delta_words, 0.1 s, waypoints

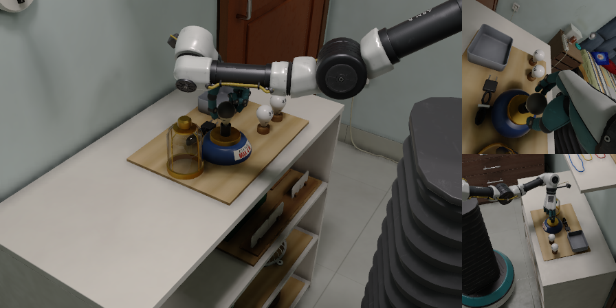R 11 676 1126, 0 100 0, 78 0 63, 53, tips 15 13 125, 24 81 126, 6 81 125, -10 40 66, -22 39 59. Base. Camera 803, 2 58 81, 100 -3 0

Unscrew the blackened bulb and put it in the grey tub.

R right 1 cw 7 open 1t500499500i500501500m500501500r500500500l500500500 B500500500
